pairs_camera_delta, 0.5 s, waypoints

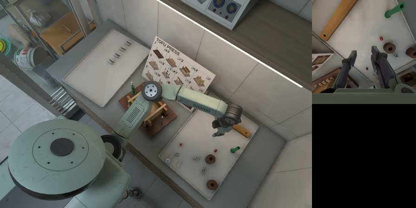R 319 138 1084, -1 39 92, 15 91 -38, 40. Base. Camera 1212, 1 -39 -92

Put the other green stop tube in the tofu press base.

position x=+132 y=+85 z=-6 rotation rx=+0.1 ry=+0.6 rz=-0.2 | base forward=+0 left=+0 turn_left=+0.0
